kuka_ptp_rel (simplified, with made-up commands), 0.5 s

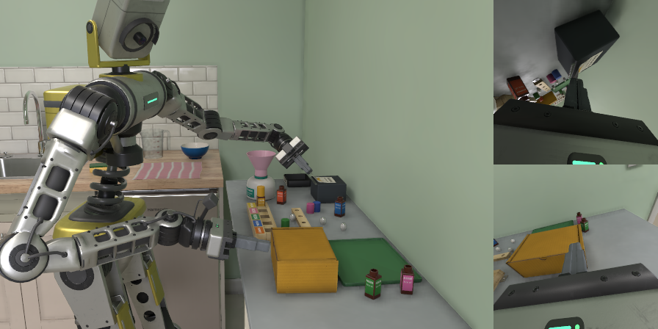R joints -22 36 -27 130 -46 -36 66, 397 -173 934, 96 15 -22, 15 -99 2, 0. L joints 32 55 -11 35 114 -81 32, 498 515 925, 60 -64 -48, 71 14 69, 0. Torso joints 470. Base. Camera 472 -1163 1366, -11 96 -25, 99 11 0

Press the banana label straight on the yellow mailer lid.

R: PTP_REL {A1 25.28, A2 16.31, A3 -13.08, A4 3.83, A5 38.37, A6 -10.93, A7 -23.39}
L: PTP_REL {A1 6.69, A2 -1.04, A3 -0.90, A4 -4.39, A5 -2.00, A6 -1.24, A7 -1.96}
